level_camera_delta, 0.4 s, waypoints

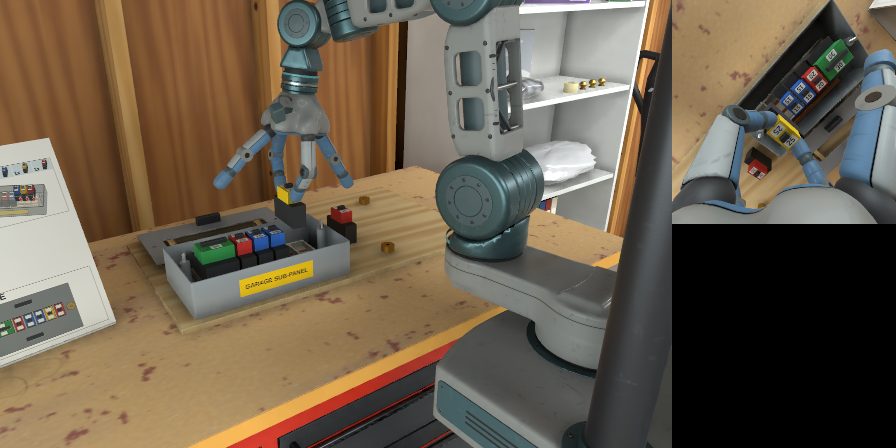R -84 316 907, -14 99 -9, -51 0 86, 34, tips 0 -25 157, 120 0 141, 0 28 157, -116 0 145. Base. Camera 476, -1 39 92, 100 1 0

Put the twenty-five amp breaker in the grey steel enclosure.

R496544497500499501485t500514494i500500500m500477489r500500500 B500500500
